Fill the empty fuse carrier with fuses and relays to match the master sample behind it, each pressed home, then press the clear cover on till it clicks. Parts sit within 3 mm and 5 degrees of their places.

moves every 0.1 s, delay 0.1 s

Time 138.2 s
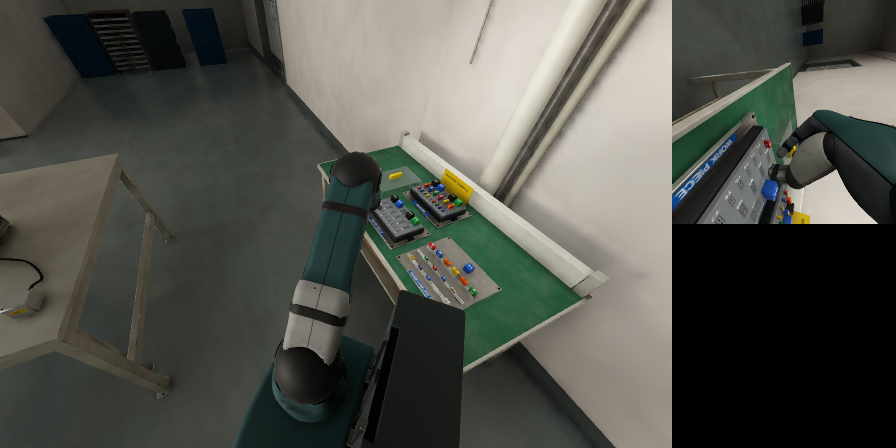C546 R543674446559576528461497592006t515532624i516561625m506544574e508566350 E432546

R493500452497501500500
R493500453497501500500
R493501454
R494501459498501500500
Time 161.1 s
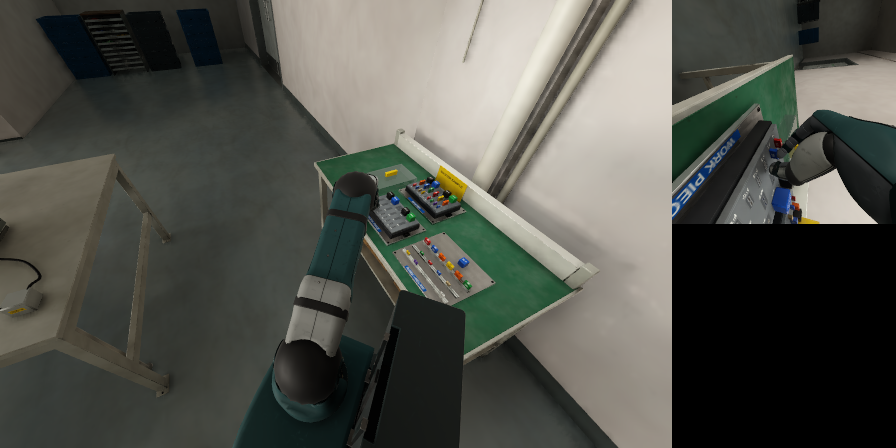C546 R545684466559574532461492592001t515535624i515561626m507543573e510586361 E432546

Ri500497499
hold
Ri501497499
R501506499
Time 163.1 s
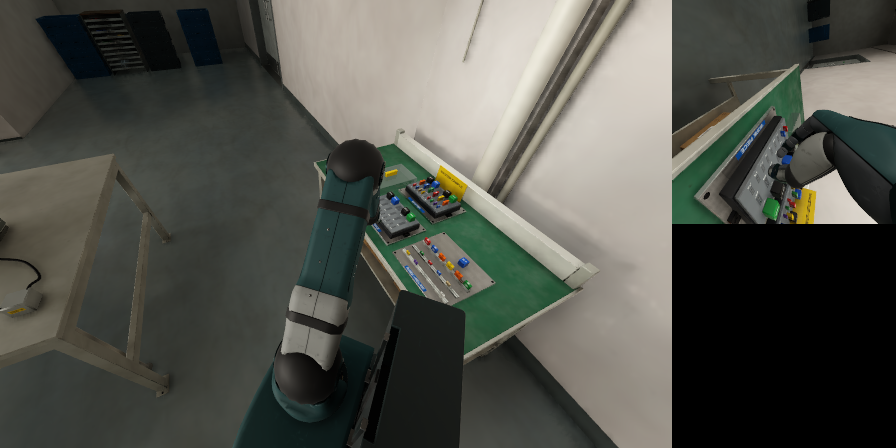C546 R541674431559577524462500593005t515532624i516562626m507543574e508559345 E432546

R500500500
hold
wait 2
R501500500
hold
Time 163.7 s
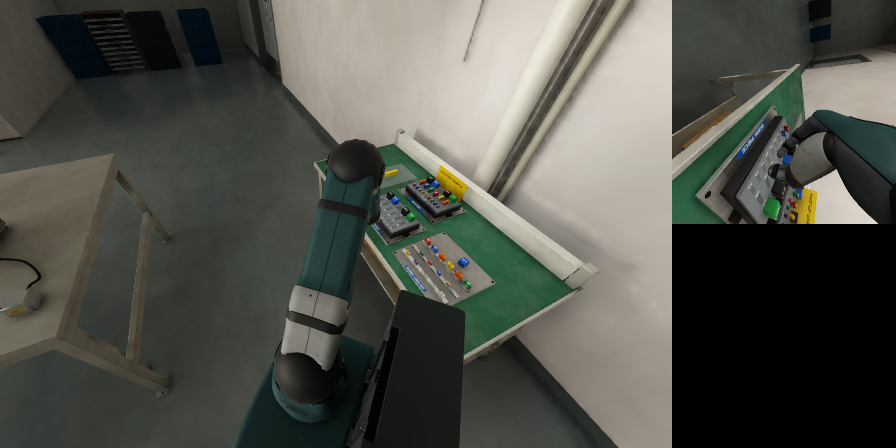C546 R541674431559577523462501593005t515532624i516562626m507543574e508559345 E432546

hold
hold
B501500498
B504500494
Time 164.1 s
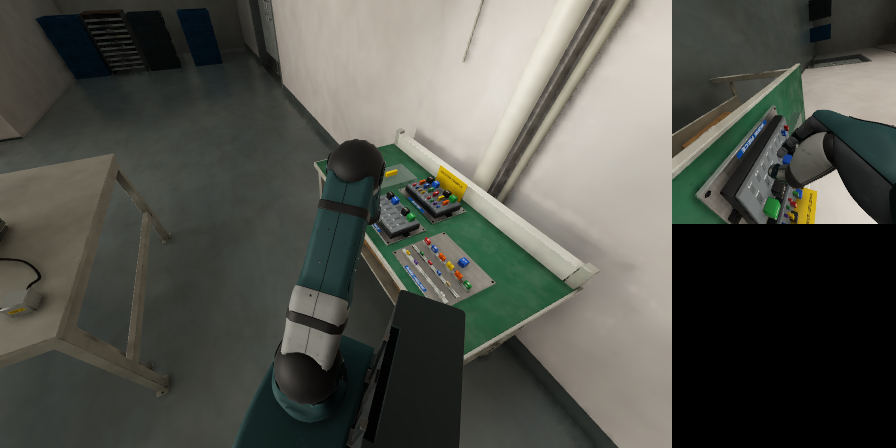C546 R541674431559577523462501593005t515532624i516562626m507543574e508559345 E432546

B509500488
B514500483
B519500479
R500500500 B523500474
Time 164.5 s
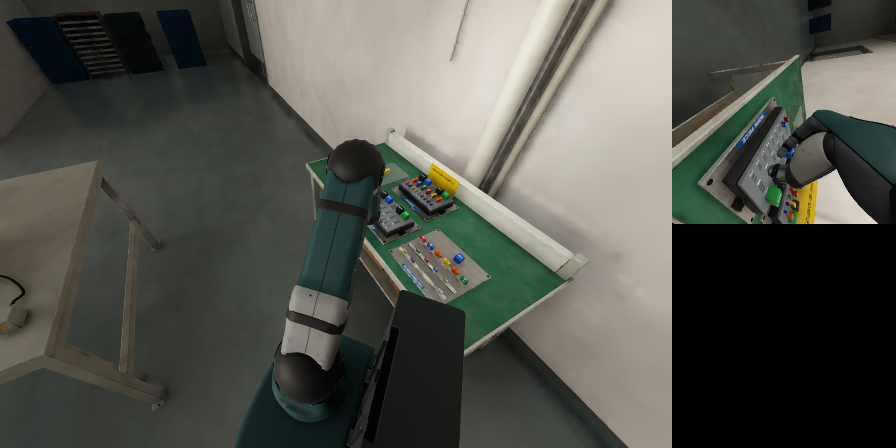C546 R541674431559577523462501593005t515532624i516562626m507543574e508559345 E432546

B528500469
B532500464
R500500500 B536500458
B539499451
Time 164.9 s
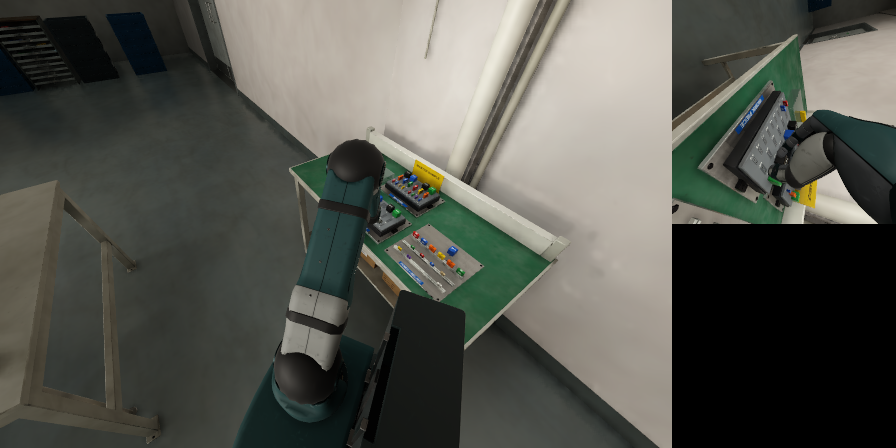C546 R542674431559577523462501593005t515532624i516562626m507543574e508559345 E432546

B542499445
B546499440
R500500500 B549498435
B551498429
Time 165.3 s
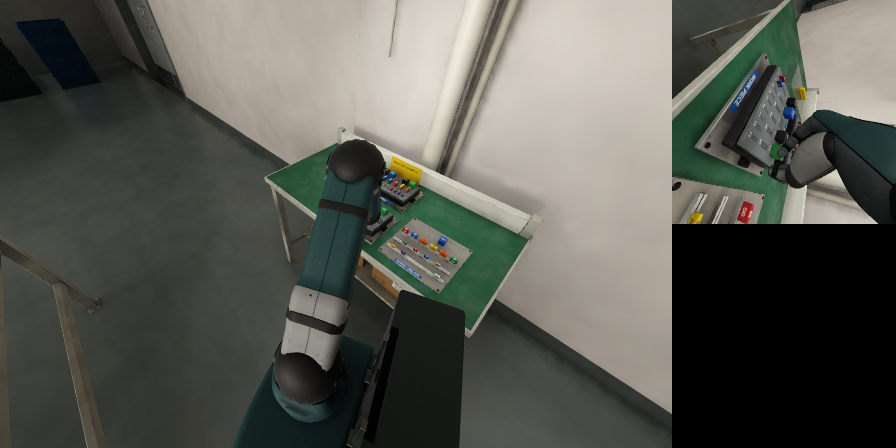C546 R542674431560577523463501593005t515532624i516562626m507543574e508559345 E432546

R501501500 B553498426
B554497422
B556497418
B557497418
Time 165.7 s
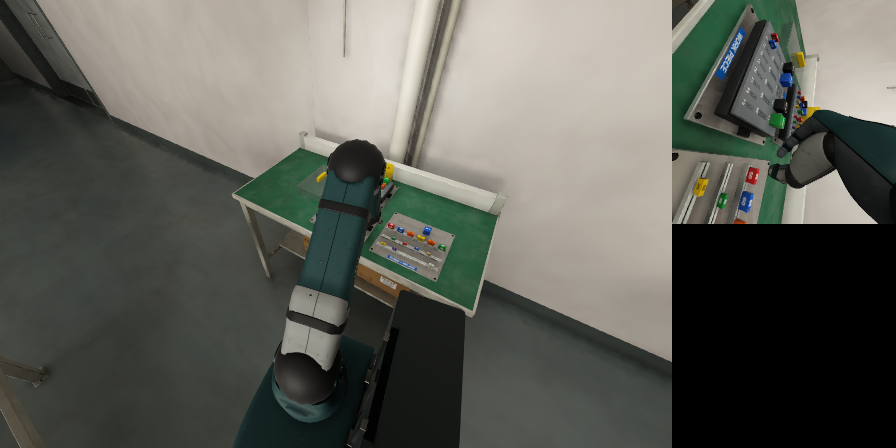C546 R542674431560577523463501593005t515532624i516562626m507543574e508559345 E432546

R500500500 B558496417
B558496416
B557496418
B556496419
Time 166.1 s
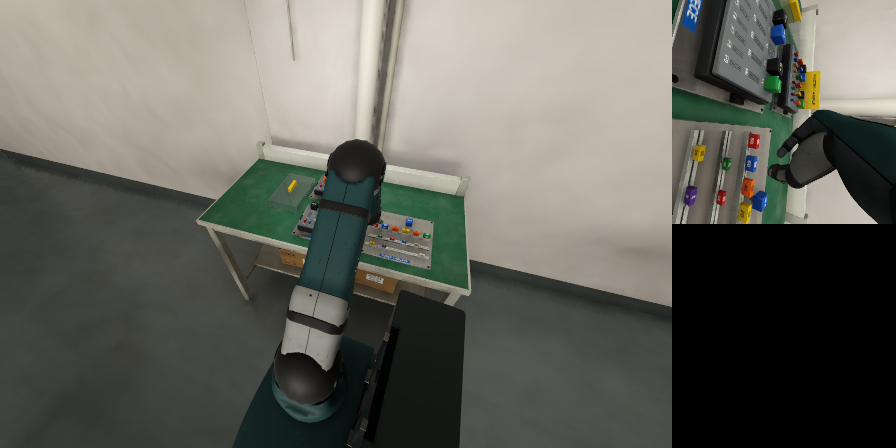C546 R542674431560577523463501593005t515532624i516562626m507543574e508559345 E432546

B555496420
B555496422
B553496426
B550496430
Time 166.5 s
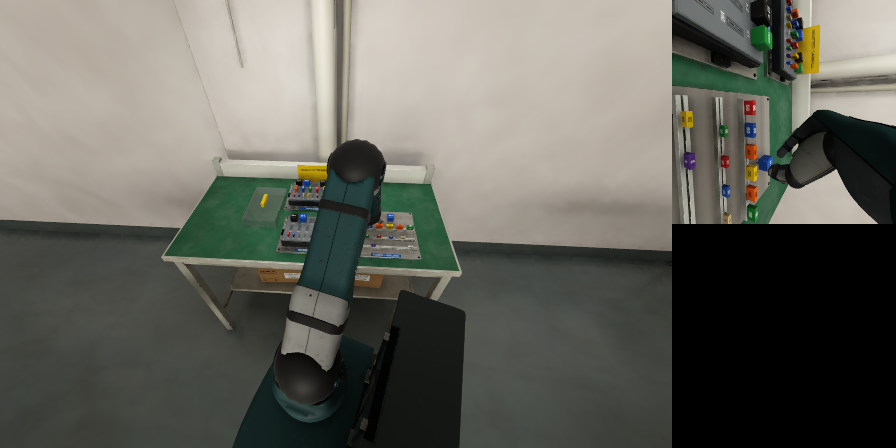C546 R542674430560577523463501593005t515532624i516562626m507543574e508559345 E432546

B547497434
B544497438
B541497442
R500500500 B537497448
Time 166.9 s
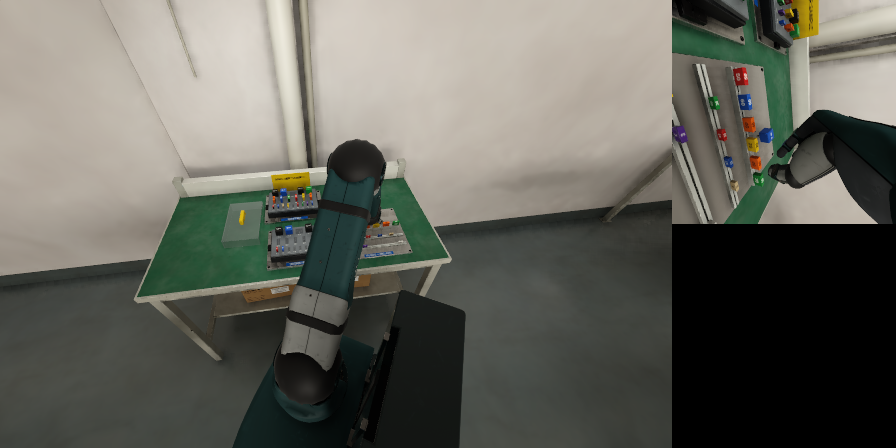C546 R542674430560577523463501593005t515532624i516562626m507543574e508559345 E432546

B533498454
B529498460
R500500500 B525498466
B520499474
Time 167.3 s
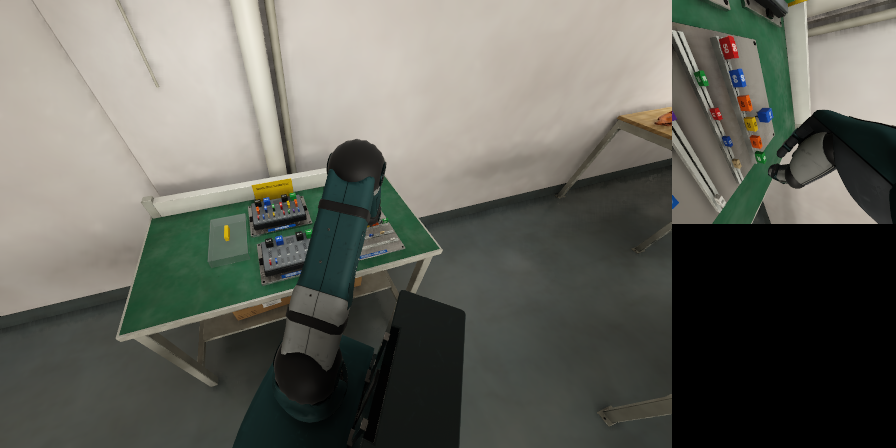C546 R542674430560577523463501593005t515532624i516562626m507543574e508559345 E432546

R500500500 B515499481
B511499485
R500500500 B507499491
hold
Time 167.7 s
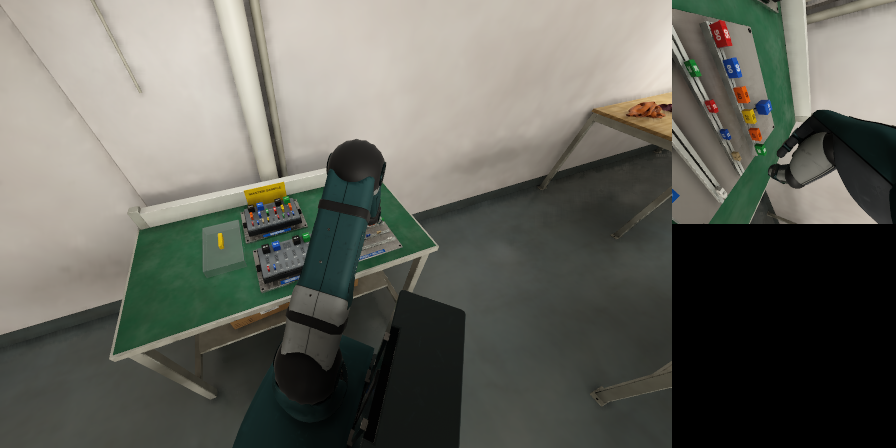C546 R542674431559577523462501593005t515532624i516562626m507543574e508559345 E432546

hold
hold
hold
hold
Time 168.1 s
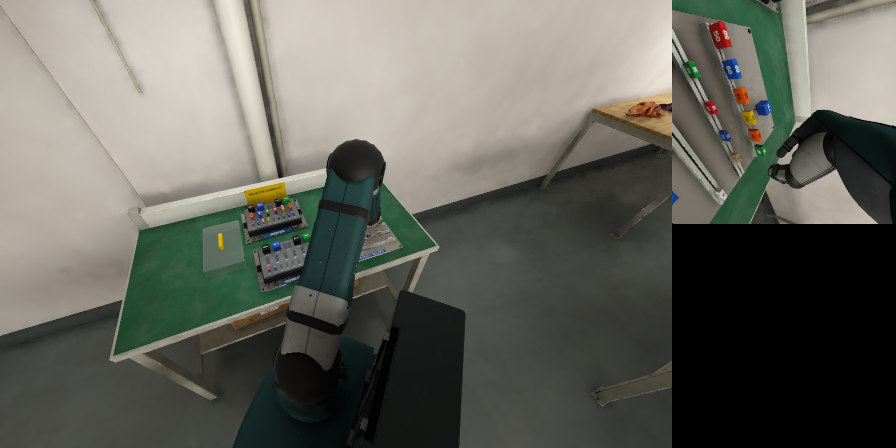C546 R542674431559577523462501593005t515532624i516562626m507543574e508559345 E432546

hold
hold
hold
hold
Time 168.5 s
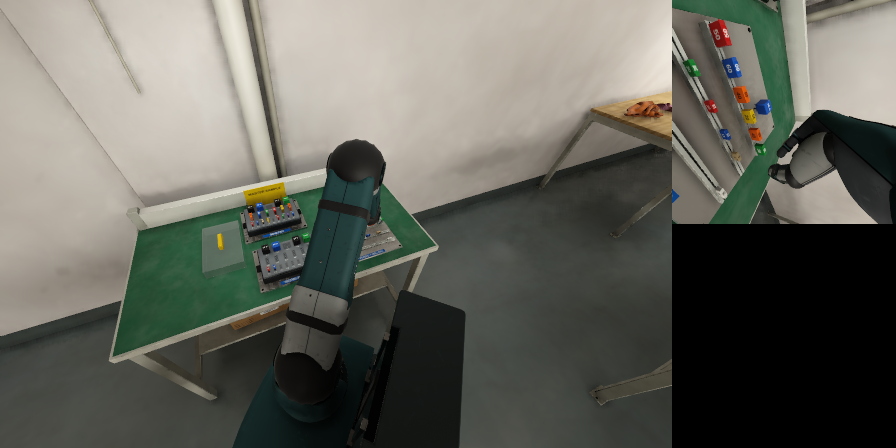C546 R542674431559577523462501593005t515532624i516562626m507543574e508559345 E432546

R502512501
R504525502
R506531502501501499500
R506531502
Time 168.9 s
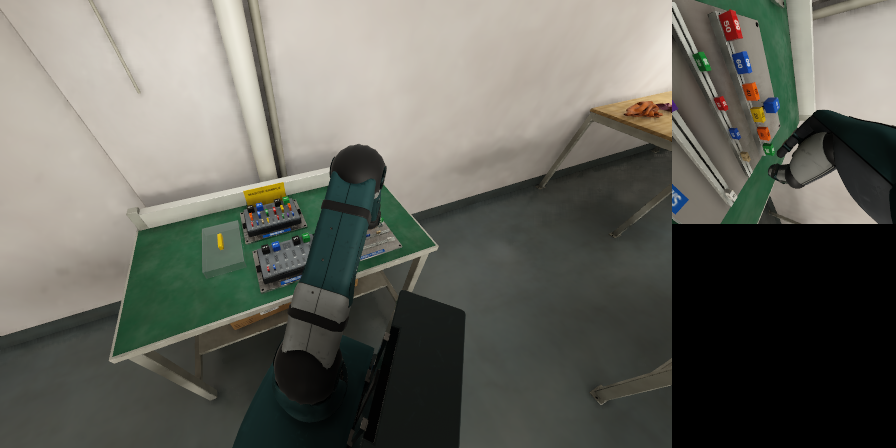C546 R543683431560577523463501593005t515532624i516562626m507543574e510565349 E432546

R504525501
R502517501501500499500
R500508500
R500502500
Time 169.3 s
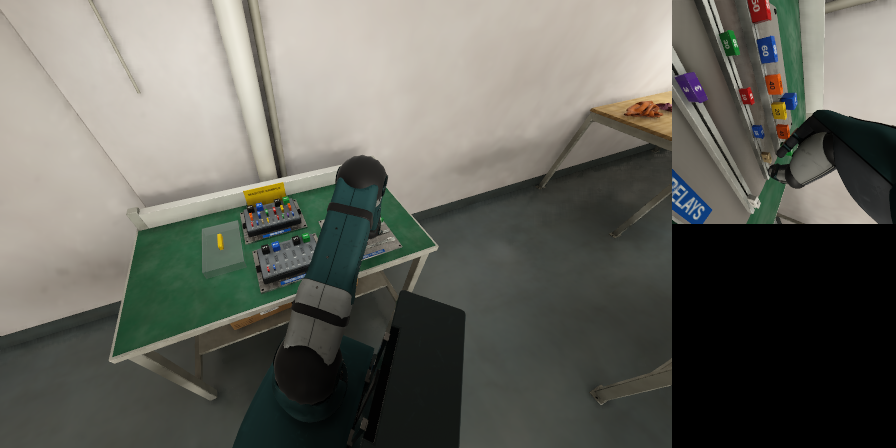C546 R545691432561576524463500593005t515532624i516562626m507543574e512571353 E432546

hold
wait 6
R499499500
hold
hold
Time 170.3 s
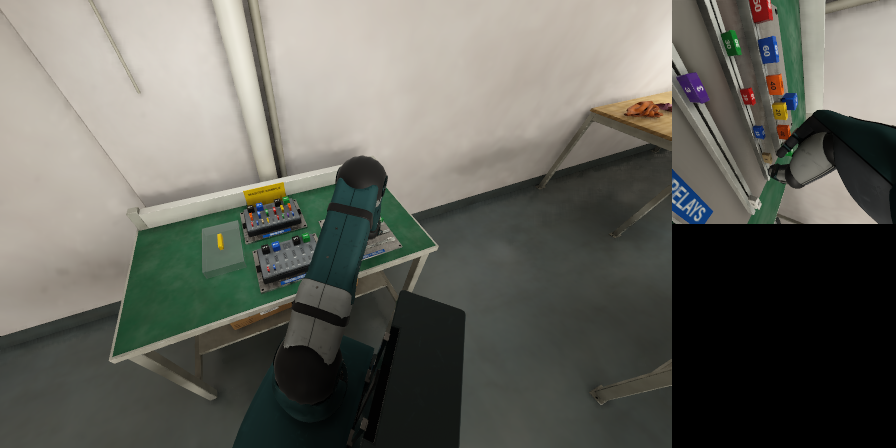C546 R544691432561576524463500593005t515532624i516562626m507543574e512571353 E432546

hold
R499504501500500501500
R499508501
R500508501
R500506501
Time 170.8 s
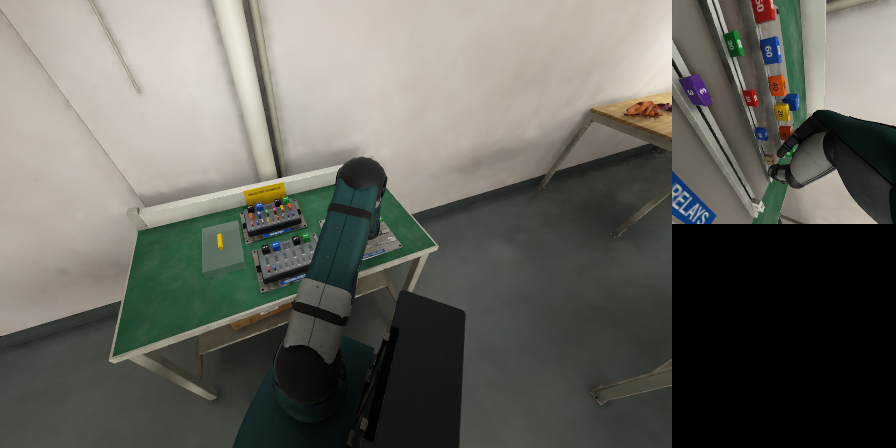C546 R544693432560576524463500593005t515532624i516562626m507543574e512573354 E432546

R500504500
hold
hold
Rt500505500i500494500
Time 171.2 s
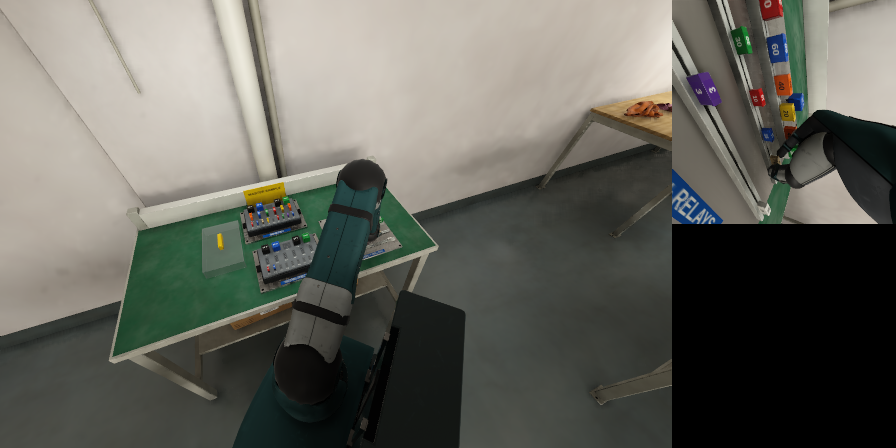C546 R544695432560576524463500593005t515532624i516562626m507543574e512574355 E432546

hold
Rt500505500i500494500
Rt500505500i501493500
Rt500504500i501494499
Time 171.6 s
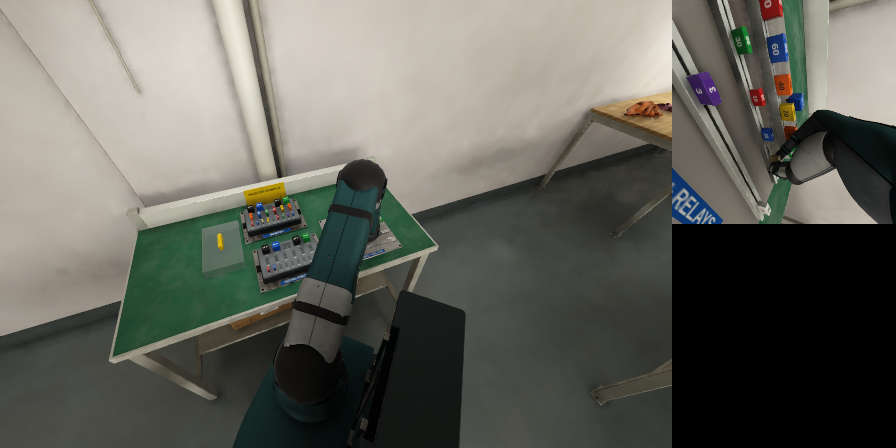C546 R544695432560576524463500593000t515537624i516556626m507543574e512574355 E432546

Rt500501500i500496499
Rt501504498i501495498m500500499
Rt501509497i501491497m500500497
hold
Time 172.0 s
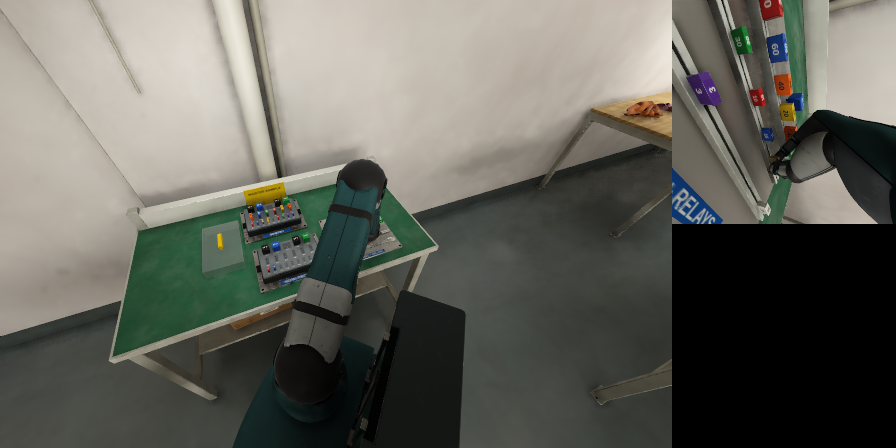C546 R544695432560576524463500593000t515537624i516554626m507543573e512574355 E432546

Rt501509497i502491497m500500497
Rm500500497
Rm500500497
Ri501491497m500500497
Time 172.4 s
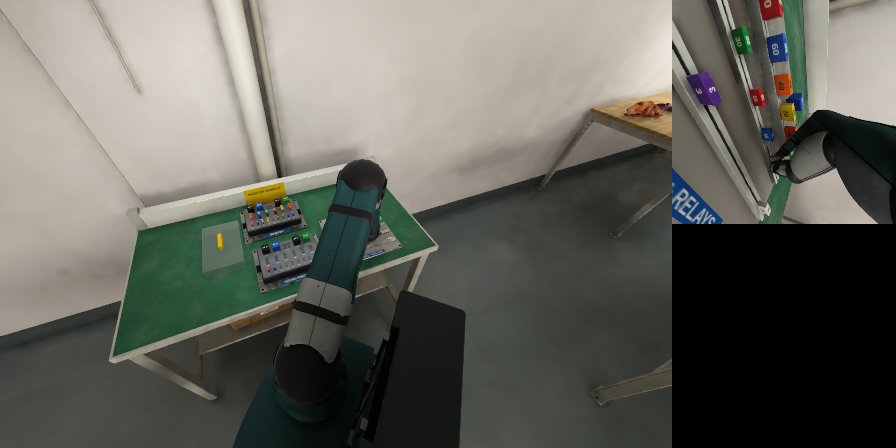C546 R544695432560576524463500593000t515538624i517554626m507543569e512574355 E432546

R500499499
R500494499m500500497
R500487500
R500479500
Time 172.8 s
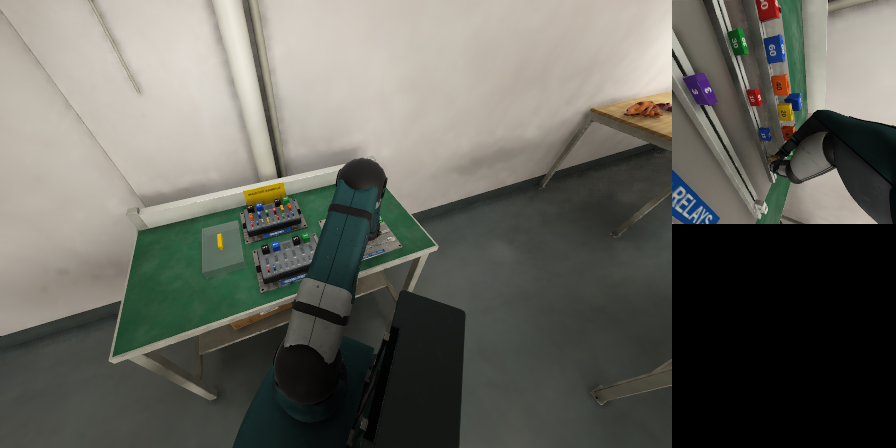C546 R544692432560576524463500593000t515538624i516554626m507543566e512572353 E432546

R500473502m500500497
R502470507
R503469514
R506474525m500501499
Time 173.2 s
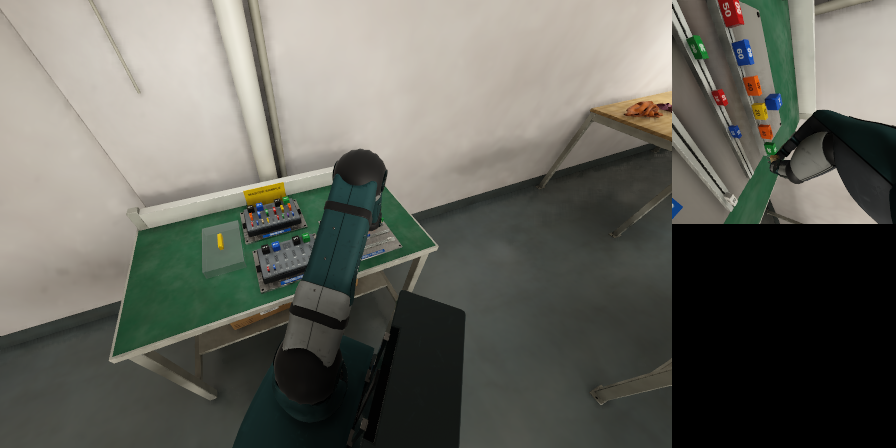C546 R545679435560576524463500593000t515538624i516554626m507543563e510565349 E432546

R508481535
R509490541
R509496542500499500500
R507499537
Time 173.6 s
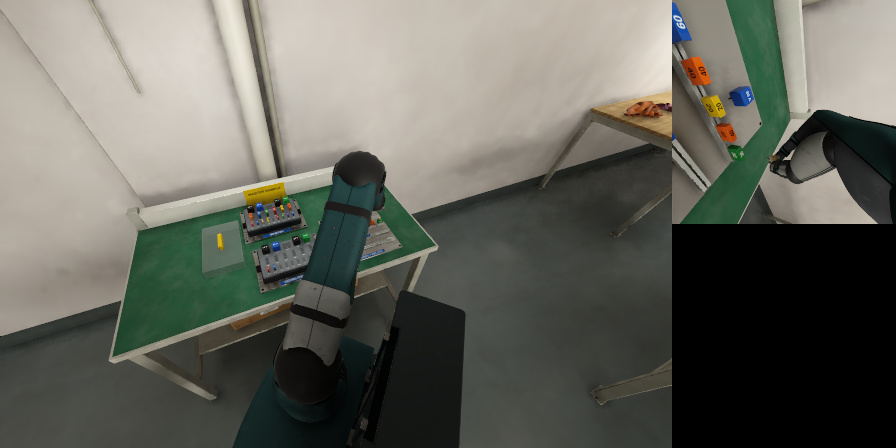C546 R549674452560577524463500593000t515538624i516554626m507544563e511571353 E432546

R505500530
R503500517
hold
R499500500
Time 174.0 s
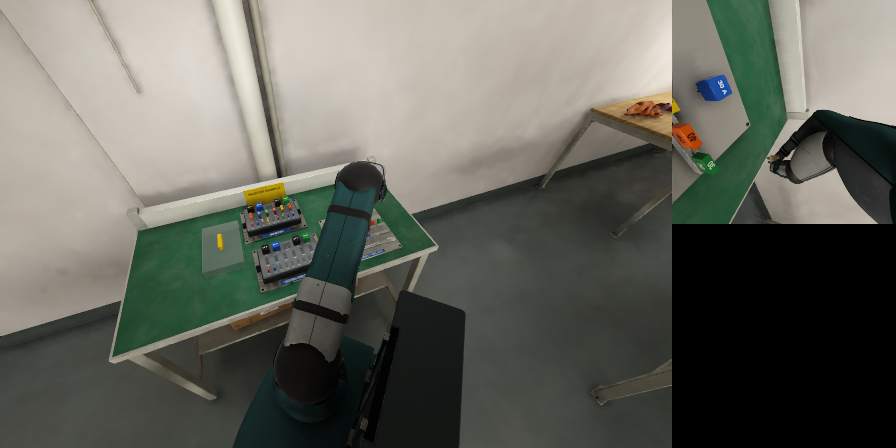C546 R551674460559577524462500593000t515538624i516554626m507544563e511576356 E432546

R499500500
B500500501
B498500504
B494500509
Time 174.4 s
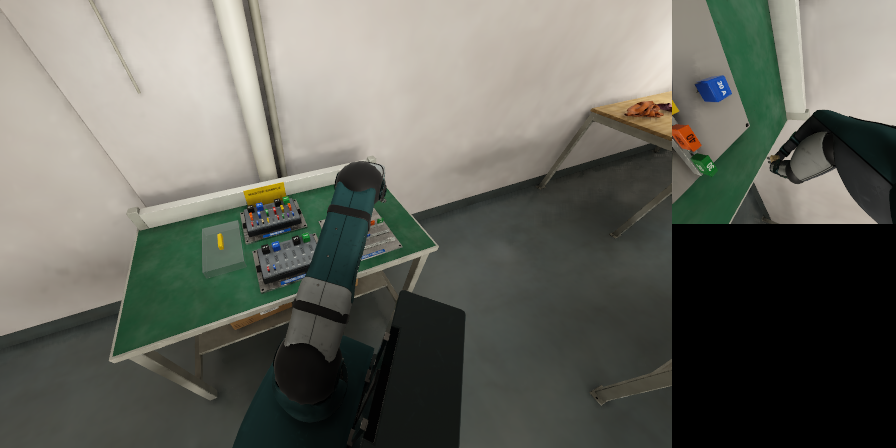C546 R550674461559577525462500593000t515538624i516554626m507544563e511577356 E432546

B489500514
B484500518
B480500523
R499500500 B476500528
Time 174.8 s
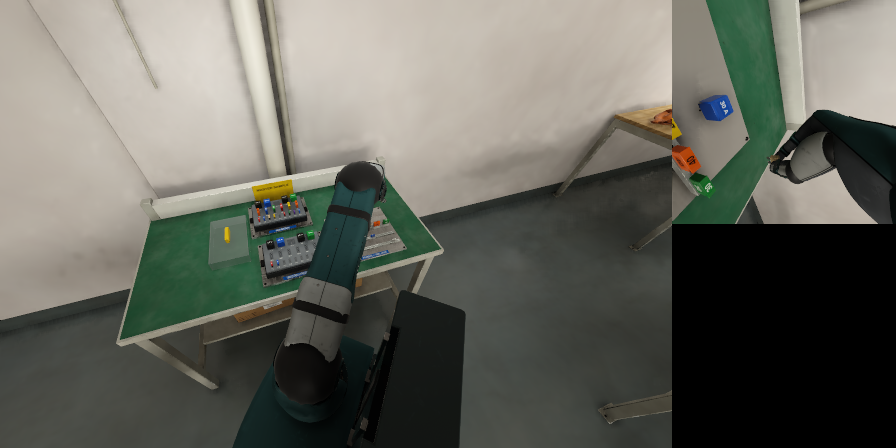C546 R550674461560577525462500593000t515538624i516554626m507544563e511577356 E432546

B472500533
B468500538
B464499545
B460499551
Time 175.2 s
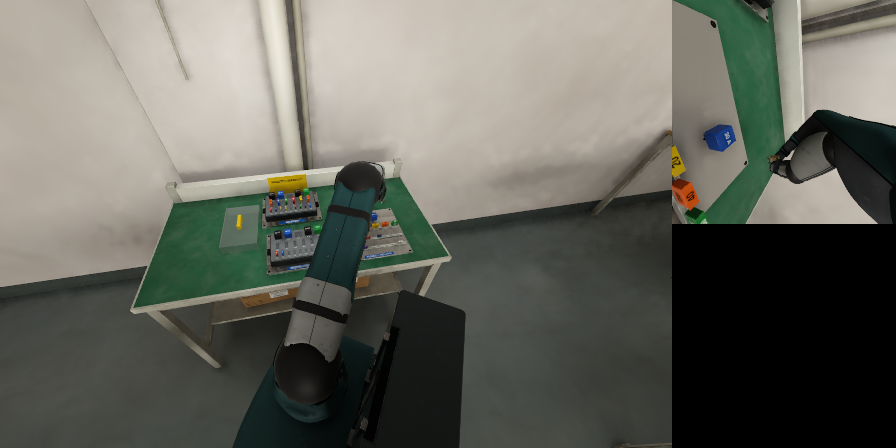C546 R550674461559577525462500592000t515538624i516554626m507544563e511577356 E432546

R499500500 B457499555
R500500500500500500500 B455499561
B453498567
B450498572
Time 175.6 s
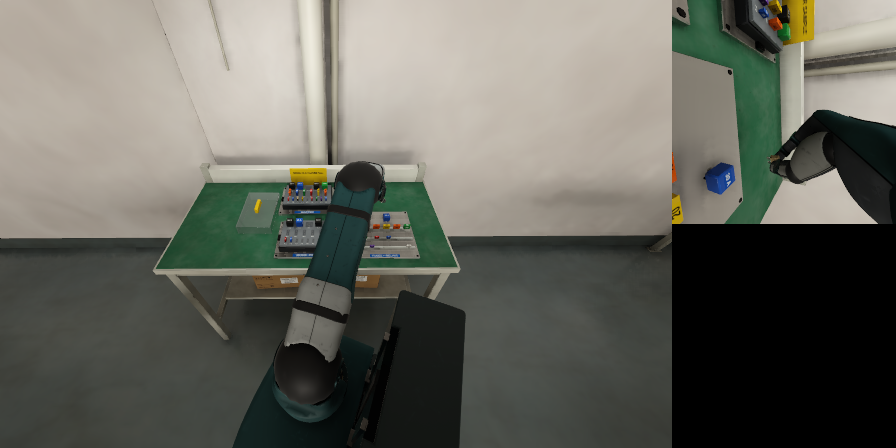C546 R550674461559577525462500592000t515538624i516554626m507544563e511577356 E432546

R499500500 B448498575
B447497578
B445497582
B444497582
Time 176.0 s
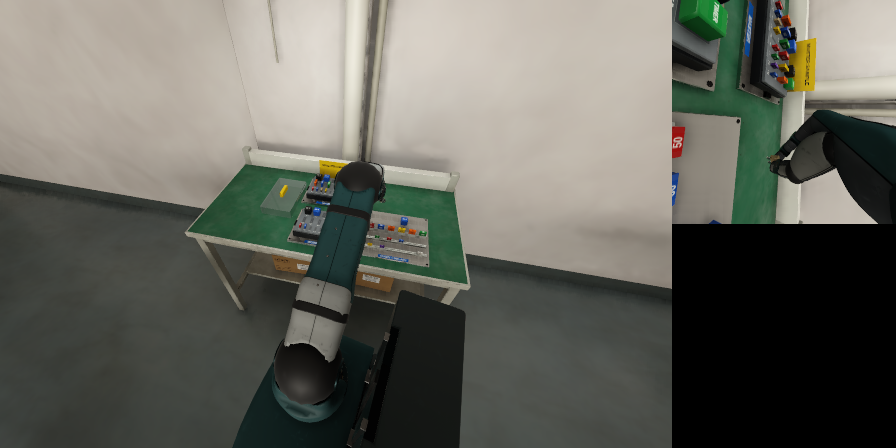C546 R550674461559577525462500592000t515538624i516554626m507544563e511576356 E432546

B444496583
B444496584
B444496583
B445496581
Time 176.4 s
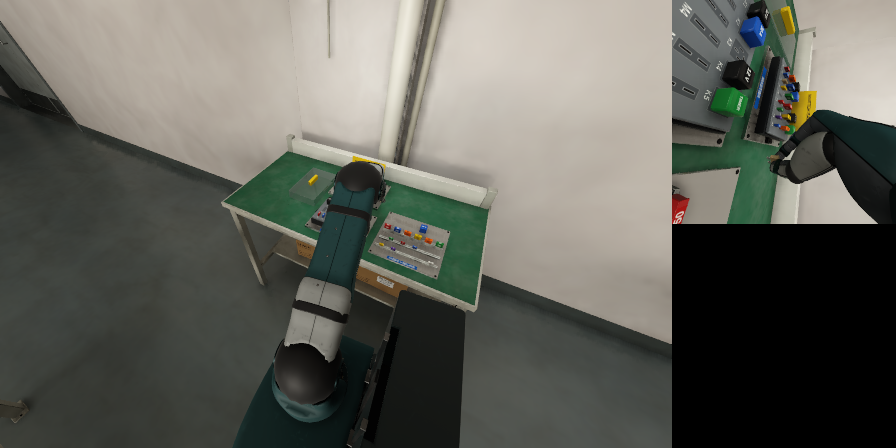C546 R550674461559577525462500592000t515538624i516554626m507544563e511576356 E432546

B445496580
B447496578
B449496576
B451496572
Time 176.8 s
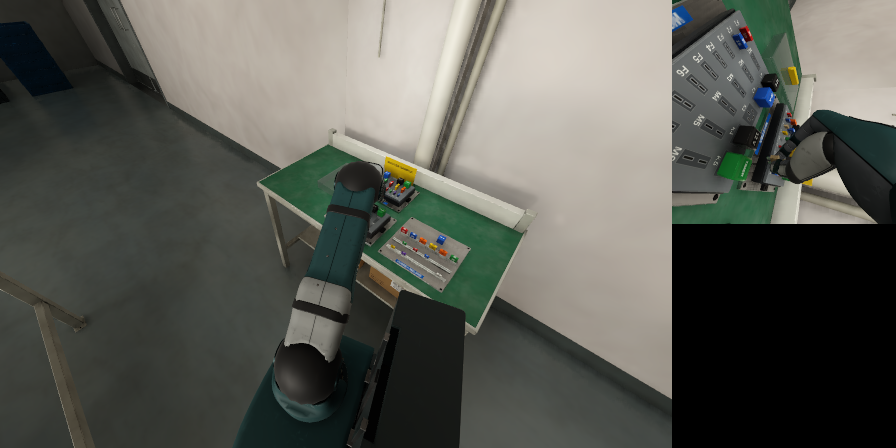C546 R549674461559577525462500592000t515538624i516554626m507544563e511576357 E432546

B453497567
B456497563
R500500500 B459497560
B462498555
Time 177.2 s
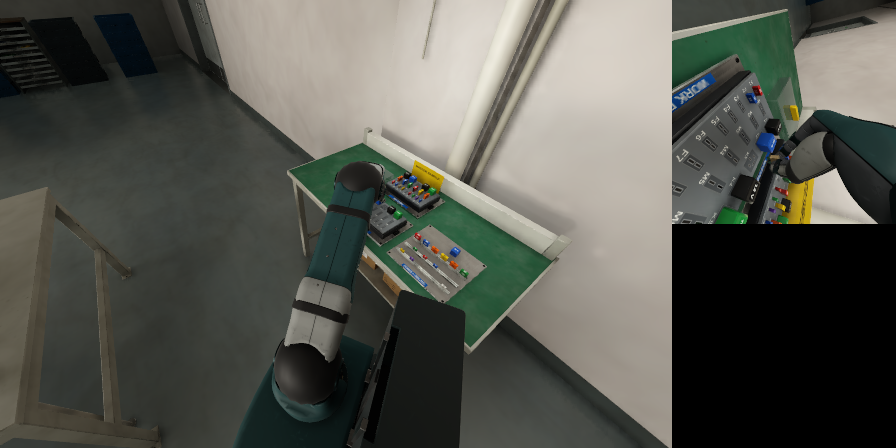C546 R549674461559577525462500592000t515538624i516554626m507544563e511576356 E432546

B466498548
R501500501 B470498544
R500500501 B474498538
B478499530
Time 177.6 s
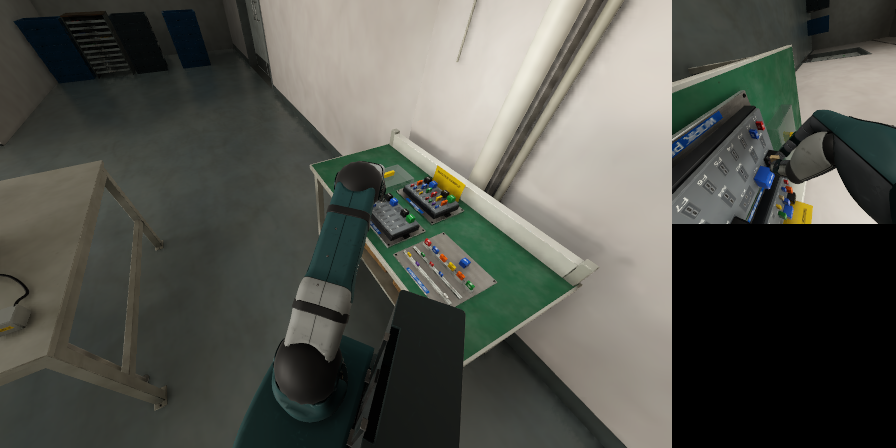C546 R550674461559577525462500592000t515538624i516554626m507544563e511577356 E432546

B482499523
R500500500 B487499518
R500500500 B492499513
B496499507
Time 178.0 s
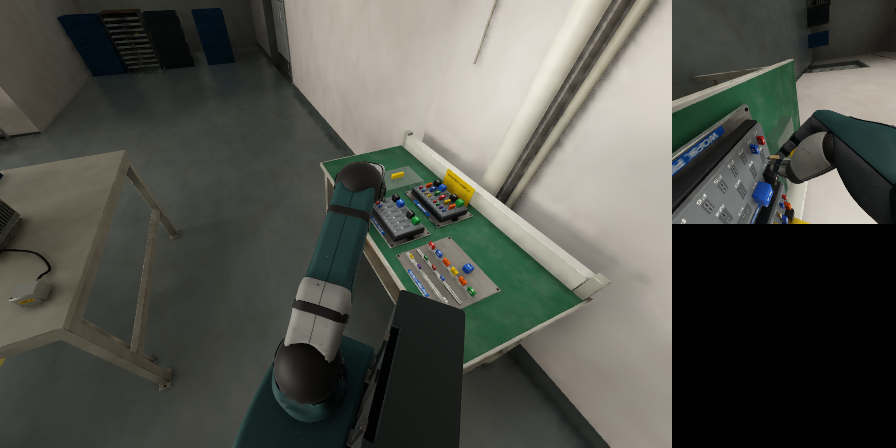C546 R550674461559577525462500592000t515538624i516554626m507544563e511577356 E432546

R500500500
hold
hold
hold
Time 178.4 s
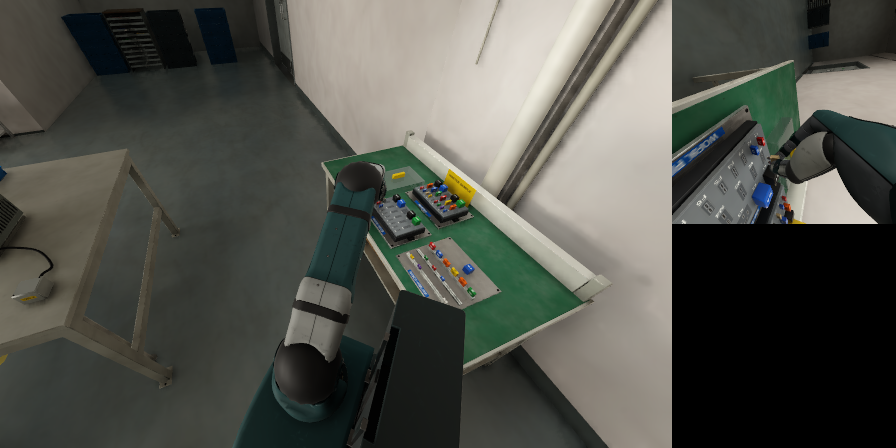C546 R550674461560576525462500592000t515538624i516554626m507544563e511577356 E432546

hold
hold
hold
hold
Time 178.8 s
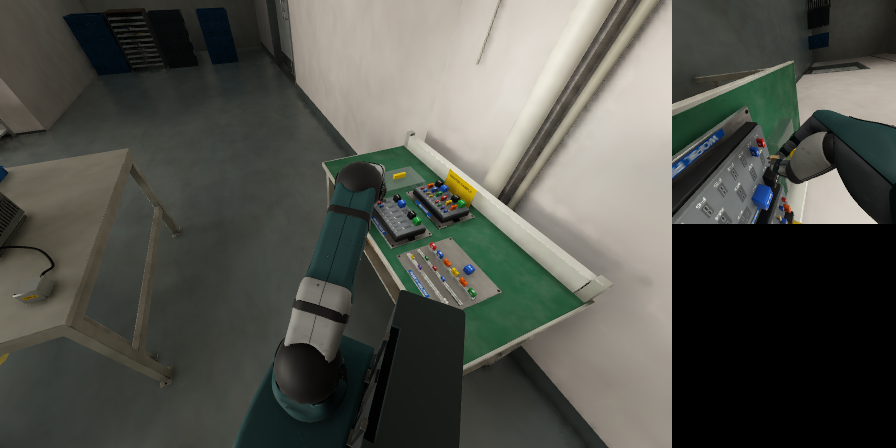C546 R550674461559576525462500592000t515538624i516554626m507544563e511577356 E432546

R502511498503501500500
R505521496505502500500
R505521496505502500500
R504515497504501500500
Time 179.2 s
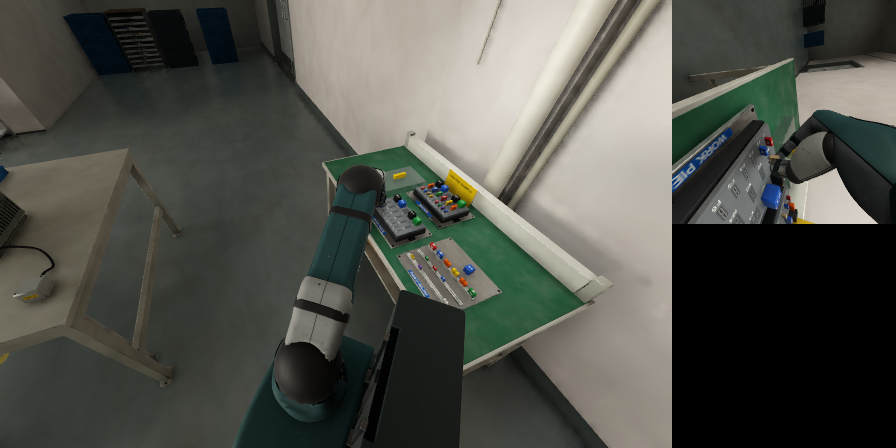C546 R552681459560575527464495593000t515538624i516554626m507544563e512580358 E432546

R502508499
hold
R500500500500500500500
hold
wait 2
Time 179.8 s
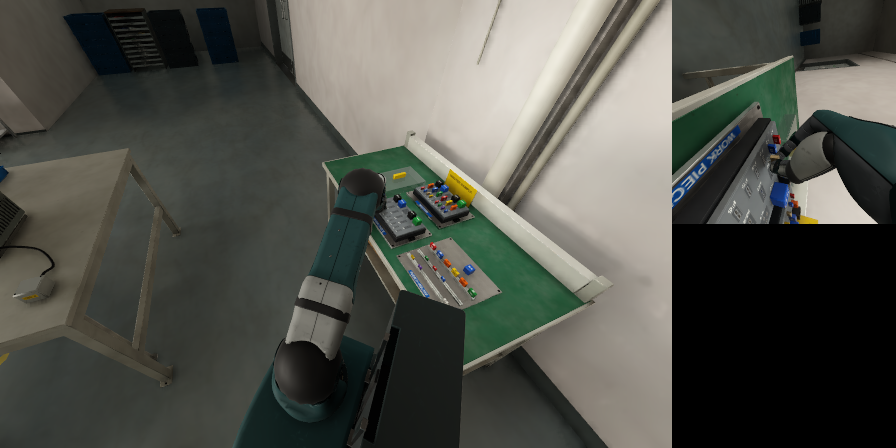C546 R552683459560575528465493593000t515538624i516554626m507544563e513582358 E432546

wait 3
R499502500
R499504499501500499500
R500504499
hold
R500501500500500500500
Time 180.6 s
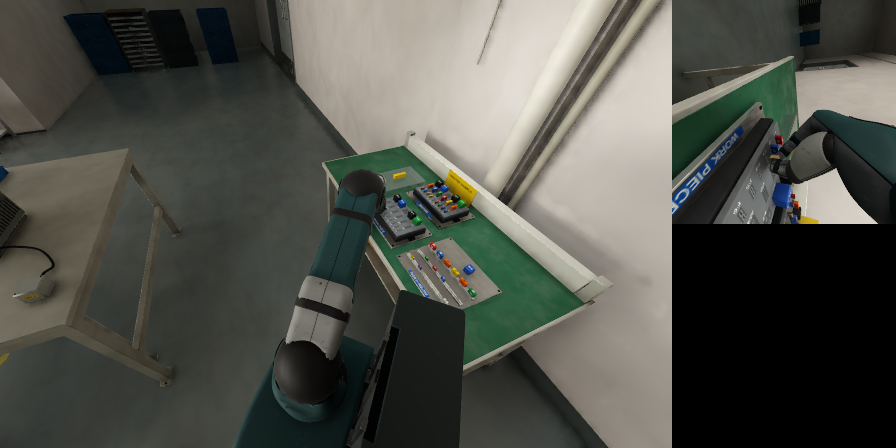C546 R552684459561574529464492593000t515538624i516554626m507544563e513583359 E432546

R500502500
R500503500
R501503500
hold
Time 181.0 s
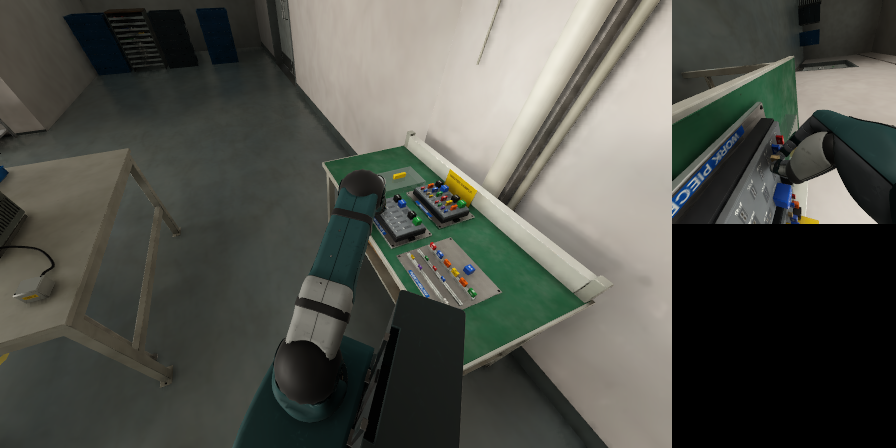C546 R552684459561574529464492593000t515538624i516554626m507544563e513583359 E432546

hold
hold
hold
hold
R500502499t503514495i503485494m500500501
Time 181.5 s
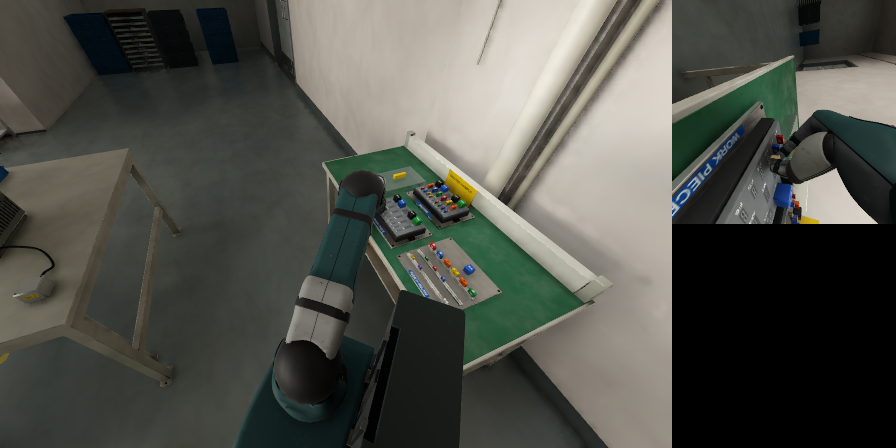C546 R553684459561574529464492593000t515538624i516554626m507544563e513583359 E432546

R500502498t503521492i504478490
R501504498t503521491m500501500
R501505497t503521491i503477489
R501506497
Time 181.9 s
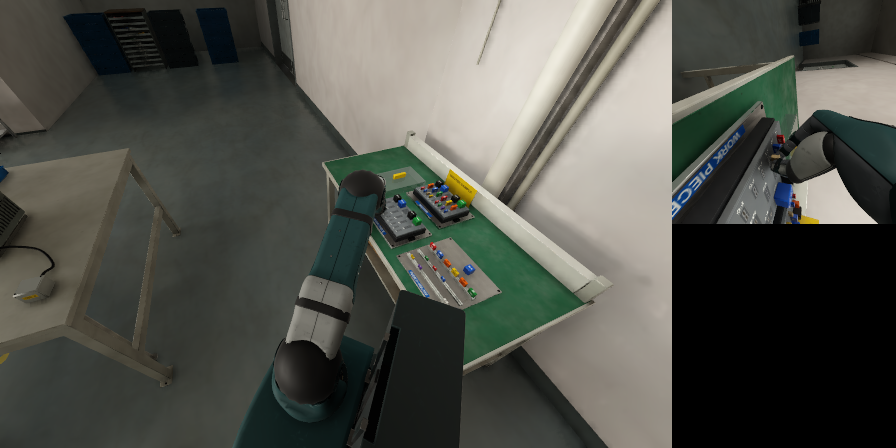C546 R553685459561573530465492593000t515540624i517554626m507545563e513583359 E432546

R501508497t504520492
hold
hold
hold
hold
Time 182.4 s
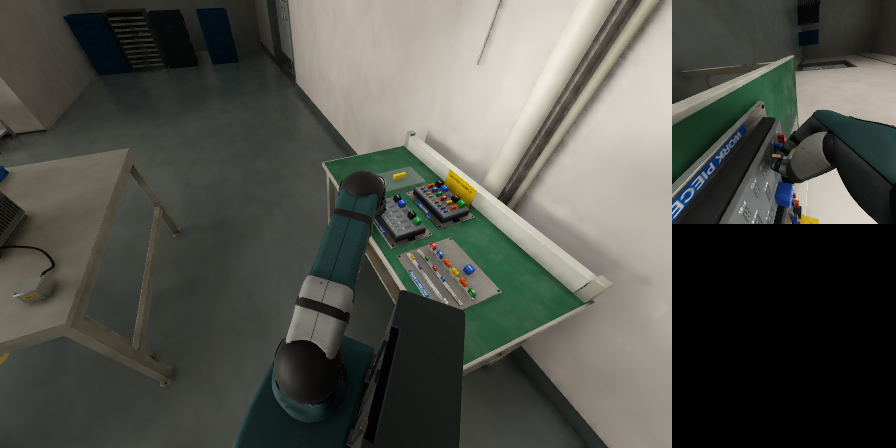C546 R553685459561573530465492593000t515541623i517555626m507545563e514583359 E432546

hold
R501508497t505520491i504474487
R501510496t505521491
R501511496
R502512496
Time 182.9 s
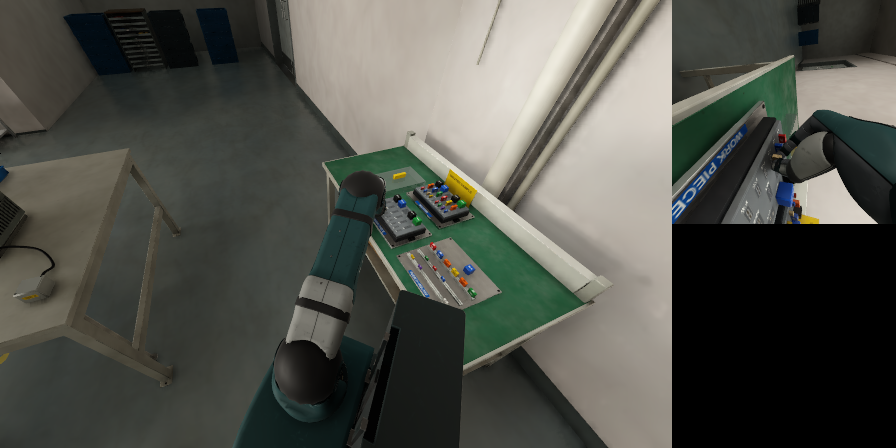C546 R553686459561573530465491593000t514541623i516555626m507545563e514584359 E432546

R502513496
R502513495
R502512495498500501500t503521490
hold
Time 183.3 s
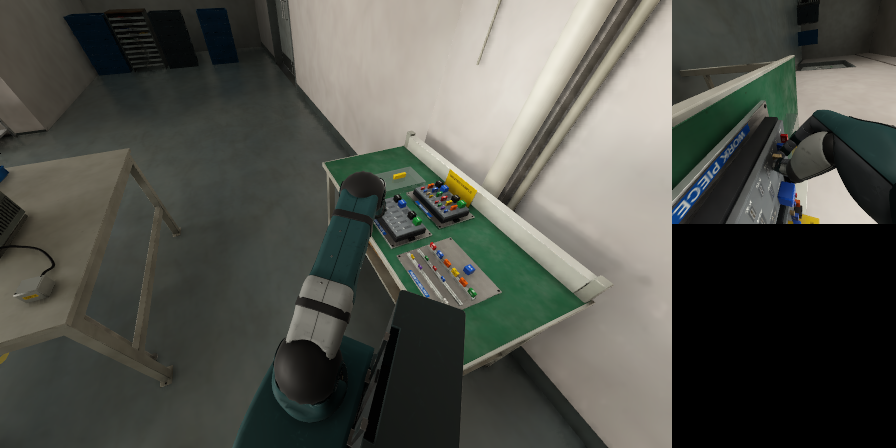C546 R553686459562573530465491593000t514542623i516556626m507545563e514584360 E432546

hold
hold
hold
R500506498t502510496i503485495
R500501500t500500501i500499500
